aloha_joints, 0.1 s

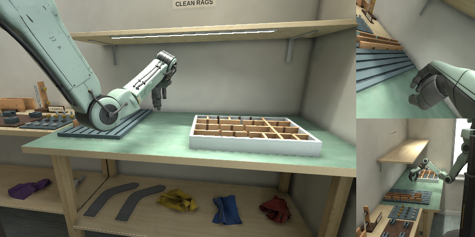R joints -33 20 100 33 -87 -42, 492 425 99, 3 15 -99, 11 98 15, 16, tips 19 38 149, 31 74 150, 8 74 149, -13 48 80. Torso joints 620. Base. Camera 255 -464 295, 35 89 -28, 93 -37 -2
[-0.578, 0.354, 1.749, 0.577, -1.522, -0.733, 0.14, 0.019, 0.038, 0.149, 0.031, 0.074, 0.150, 0.008, 0.074, 0.149, -0.013, 0.048, 0.080, 0.620, 0.000, 0.000, 0.000]

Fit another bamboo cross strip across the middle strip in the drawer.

[-0.655, 0.401, 1.665, 0.679, -1.576, -0.863, 0.14, 0.019, 0.038, 0.149, 0.031, 0.074, 0.150, 0.008, 0.074, 0.149, -0.013, 0.048, 0.079, 0.620, 0.000, 0.000, 0.000]
